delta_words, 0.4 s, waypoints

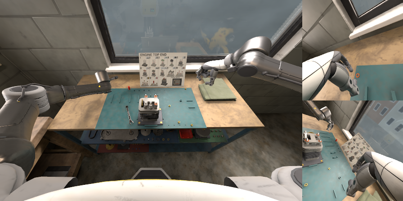R 293 370 444, 0 100 0, -57 0 82, 14, tips 16 30 122, 18 72 124, 7 47 80, -11 44 71. L -364 609 635, 0 100 2, 58 2 -81, 14, tips 16 -30 122, 18 -72 124, 7 -47 80, -11 -44 71. Base. Head 0 50. Camera 669, 0 77 64, 100 0 0

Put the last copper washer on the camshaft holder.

R right 0t500500500i500500500m500500499r500500500 L left 18 down 16 away 13 ccw 9 tipleft 1 close 1t500500500i500500500m500500500r500500500 B500500500
